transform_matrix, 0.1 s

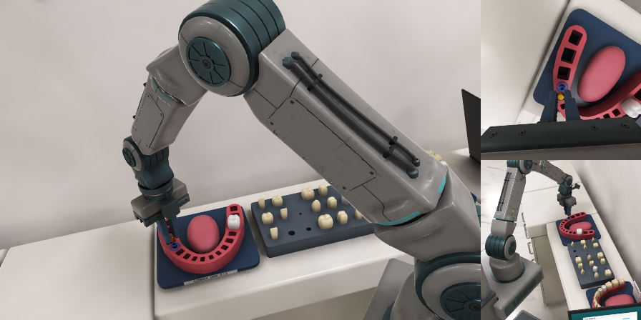R 601 21 88, 0 0 -100, -19 -98 0, 11. Base. Camera 78 379 627, 54 -66 -52, -81 -58 -11
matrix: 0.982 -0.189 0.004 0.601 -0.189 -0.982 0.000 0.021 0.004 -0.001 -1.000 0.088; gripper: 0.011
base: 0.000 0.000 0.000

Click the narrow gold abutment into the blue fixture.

matrix: 0.974 -0.190 -0.127 0.604 -0.187 -0.982 0.036 0.018 -0.132 -0.011 -0.991 0.084; gripper: 0.000
